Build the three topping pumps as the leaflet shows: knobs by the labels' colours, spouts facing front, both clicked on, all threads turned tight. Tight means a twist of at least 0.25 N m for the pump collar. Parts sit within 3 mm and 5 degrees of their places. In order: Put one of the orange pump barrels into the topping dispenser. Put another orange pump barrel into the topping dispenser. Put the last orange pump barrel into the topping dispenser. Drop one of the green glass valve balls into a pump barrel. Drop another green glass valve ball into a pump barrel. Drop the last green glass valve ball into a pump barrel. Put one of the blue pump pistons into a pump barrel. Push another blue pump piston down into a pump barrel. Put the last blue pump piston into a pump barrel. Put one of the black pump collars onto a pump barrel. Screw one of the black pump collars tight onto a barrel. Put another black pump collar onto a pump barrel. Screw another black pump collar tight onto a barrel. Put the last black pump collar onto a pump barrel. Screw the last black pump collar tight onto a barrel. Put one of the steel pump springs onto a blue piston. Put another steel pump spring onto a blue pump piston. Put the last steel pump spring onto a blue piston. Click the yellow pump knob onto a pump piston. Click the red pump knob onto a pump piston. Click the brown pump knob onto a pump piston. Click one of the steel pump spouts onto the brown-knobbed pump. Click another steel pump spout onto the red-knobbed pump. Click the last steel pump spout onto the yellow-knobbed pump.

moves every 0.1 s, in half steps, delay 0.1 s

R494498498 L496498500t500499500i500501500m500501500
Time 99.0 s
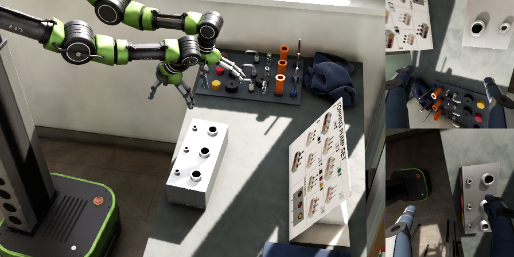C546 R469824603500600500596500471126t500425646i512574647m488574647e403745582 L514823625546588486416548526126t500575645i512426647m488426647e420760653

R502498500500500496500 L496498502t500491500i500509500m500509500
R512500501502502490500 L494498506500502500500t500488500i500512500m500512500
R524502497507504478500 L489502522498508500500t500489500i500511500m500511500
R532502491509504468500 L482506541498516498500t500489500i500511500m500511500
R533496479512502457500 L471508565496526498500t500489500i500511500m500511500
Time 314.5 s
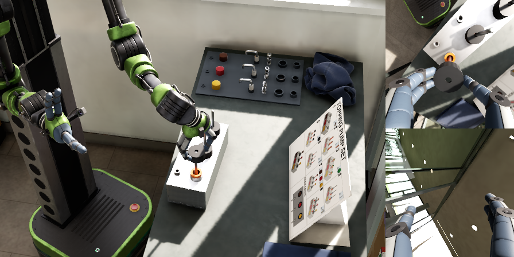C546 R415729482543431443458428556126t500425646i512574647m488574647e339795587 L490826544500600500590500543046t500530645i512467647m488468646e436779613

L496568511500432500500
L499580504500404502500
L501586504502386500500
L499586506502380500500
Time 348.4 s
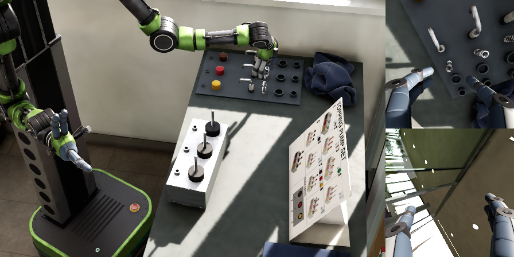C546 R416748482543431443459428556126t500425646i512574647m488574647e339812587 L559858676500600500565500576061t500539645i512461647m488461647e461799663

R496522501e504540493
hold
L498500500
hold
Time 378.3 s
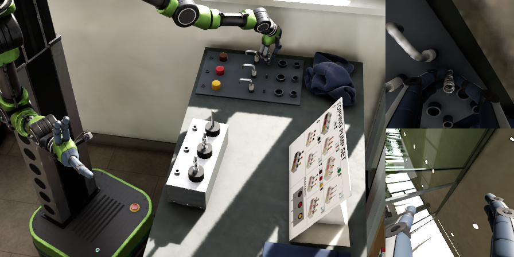C546 R415753482543431443459428556126t500425646i512574647m488574647e339819586 L569876723500600500581500559011t500516645i512487647m488487647e479788686

Lt500498499i500502499m500501499
Lt500494498i500503498m500502498
Lt500491497i500504498m500503498
Li500505498
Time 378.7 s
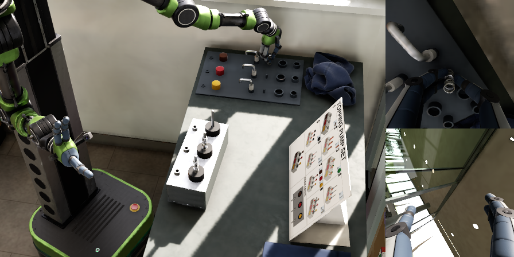C546 R416753483543431443459428556126t500425646i512574647m488574647e339819586 L569876723500600500581500559009t500515645i512488647m488489646e479788686

L498492500t500494498i500506498m500505499
L498470500
L495442495m500505498
L483418471500502500500
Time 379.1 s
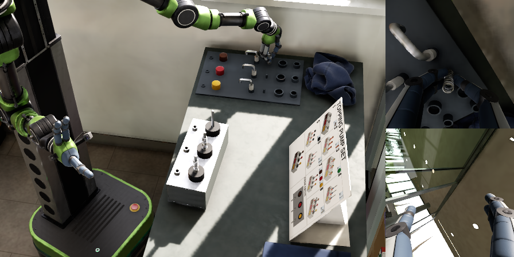C546 R416753483543431443459428556126t500425646i512574647m488574647e339819586 L569874723500600500581500559008t500514645i512488647m488489647e478789686

L468404442500504500500
L450408411500508500500
L439414391500508500500
L434424378500510500500
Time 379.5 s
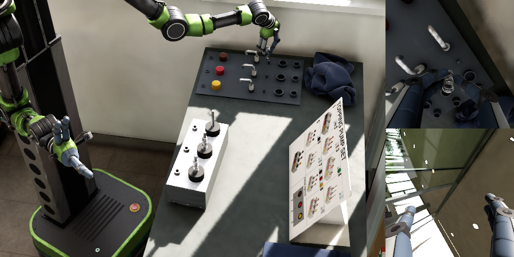C546 R415753483543431443459428556126t500425646i512574647m488574647e339819586 L565860714501600500582499557008t500514645i512488647m488489646e469799681

L433428374500512502500
L433430374499514502500
L433432374499514502500
L433432374498514500500
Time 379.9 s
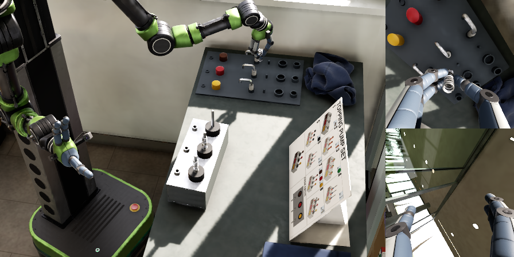C546 R416753482543431443459428556126t500425646i512574647m488574647e339819586 L555849694501600501586499551008t500514645i512488647m488489646e457809672

L433434372498516500500
L433436372498516500500
L432438370500518502500
L432442370500520502500
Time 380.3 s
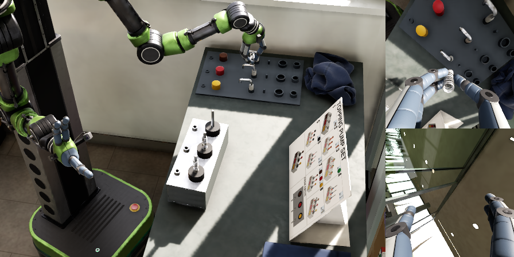C546 R415753482543431443459428556126t500425646i512574647m488574647e339819586 L544839674501600500590499544008t500514645i512488647m488489646e448813665

L432444370500522502500
L434446370498522500500
L432448368499524502500
L432450368499526502500
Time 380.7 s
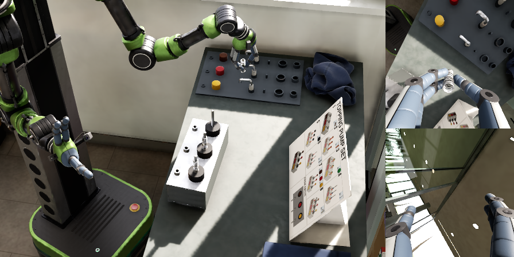C546 R415753482543431443459428556126t500425646i512574647m488574647e339819586 L534830654501600501594499533008t500514645i512488647m488489646e442816659

L431452366499526502500
L431454366498528500500
L431456366498528500500
L430458369500530500500
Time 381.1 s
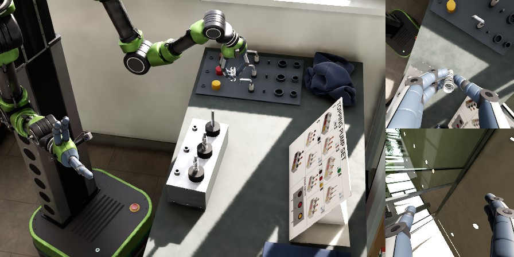C546 R415753482543431443459428556126t500425646i512574647m488574647e339819586 L523822633500600500598500519008t500514645i512488647m488489646e439816654

L429458367500530500500
L429460367500530500500
L433464372499528502500
L443478390499524502500
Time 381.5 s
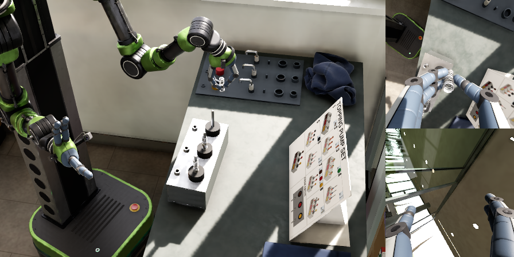C546 R415753482543431443459428556126t500425646i512574647m488574647e339819586 L512816612501600501600499502008t500514645i512488647m488489646e438816647

L455494416498520500500
L471502449
L484502475
hold
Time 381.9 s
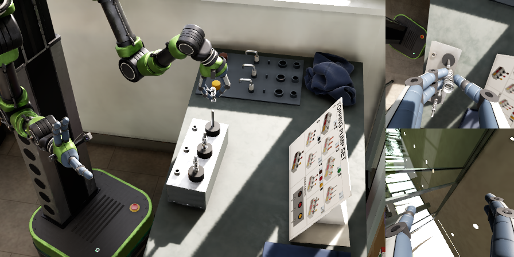C546 R415753482543431443459428556126t500425646i512574647m488574647e339819586 L505815598501600500600499492008t500514645i512488647m488489646e437815642

hold
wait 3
L499500502
L499500504i500507497m500503499
hold
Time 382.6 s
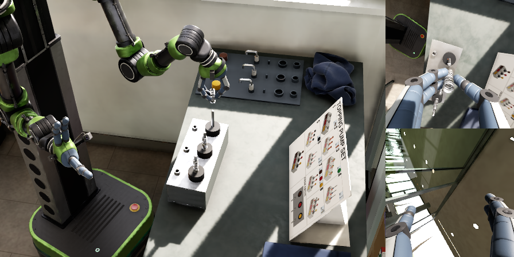C546 R415753482543431443459428556126t500425646i512574647m488574647e339819586 L505815598500600500600500492008t500514645i512488647m488489646e437815641

L499500504
hold
hold
hold
L499522504501500506500
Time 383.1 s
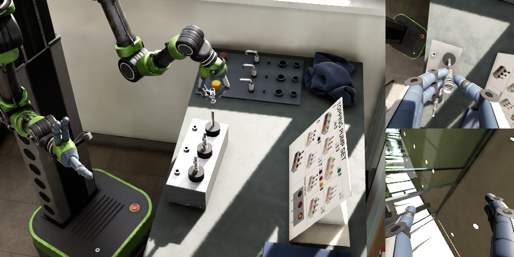C546 R415753482543431443459428556126t500425646i512574647m488574647e339819586 L505815598500600500600500492008t500514645i512489646m488489646e436815642

L499546506500500510500
L499556506
L499552504
L499540502
